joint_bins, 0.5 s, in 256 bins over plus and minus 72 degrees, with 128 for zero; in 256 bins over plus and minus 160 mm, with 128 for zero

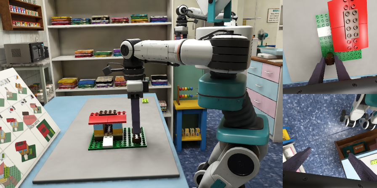R joints -7 114 30 112 -59 100 -147, 341 -377 1080, 0 0 -100, 0 100 0, 128. L joints 78 109 -76 129 -85 91 49, 259 454 912, 0 0 -100, 48 -88 0, 30. Torso joints 321. Base. Camera -87 1135 1222, 41 -88 -25, -91 -42 -3

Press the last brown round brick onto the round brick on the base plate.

128 128 128 128 128 128 128 255 126 128 125 129 125 124 128 41 128 128 128 128
